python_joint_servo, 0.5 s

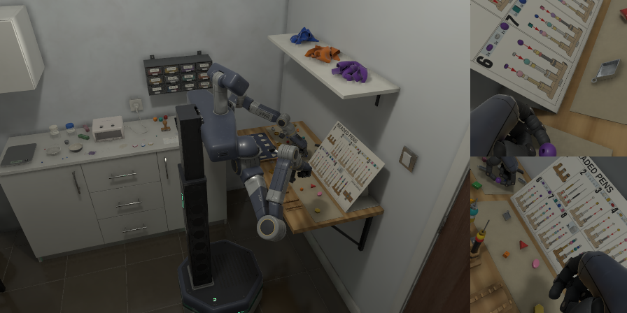R joints 82 67 -50 136 90 -98 15, 321 -230 1067, 0 0 -100, 87 49 0, 13, tips 17 27 106, 18 66 108, 6 43 74, -10 40 66, -21 39 59. L joints 53 83 -104 92 82 -39 0, 533 172 886, 0 0 -100, -76 65 0, 6, tips 18 -31 106, 18 -60 108, 7 -43 69, -10 -41 61, -21 -40 56. Torso joints 578. Base. Camera -297 -1358 2062, 23 79 -57, 96 -28 0
right.servo_j([1.439, 1.174, -0.876, 2.374, 1.571, -1.709, 0.262])
right.gripper.move(0.013)
right.move_thumb(0.017, 0.027, 0.106)
right.move_index(0.018, 0.066, 0.108)
right.move_middle(0.006, 0.043, 0.074)
right.move_ring(-0.010, 0.040, 0.066)
right.move_little(-0.021, 0.039, 0.059)
left.servo_j([0.927, 1.441, -1.824, 1.597, 1.423, -0.677, 0.000])
left.gripper.move(0.006)
left.move_thumb(0.018, -0.031, 0.106)
left.move_index(0.018, -0.060, 0.108)
left.move_middle(0.007, -0.043, 0.069)
left.move_ring(-0.010, -0.041, 0.061)
left.move_little(-0.021, -0.040, 0.056)
torso.move(0.578)
base.move(0.000, 0.000, 0.000)

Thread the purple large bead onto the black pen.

right.servo_j([1.432, 1.191, -0.860, 2.367, 1.588, -1.712, 0.272])
right.move_middle(0.006, 0.044, 0.073)
left.servo_j([0.857, 1.601, -1.719, 1.884, 1.285, -0.820, 0.441])
left.gripper.move(0.003)
left.move_thumb(0.018, -0.032, 0.106)
left.move_index(0.019, -0.058, 0.107)
left.move_ring(-0.010, -0.041, 0.062)
torso.move(0.574)
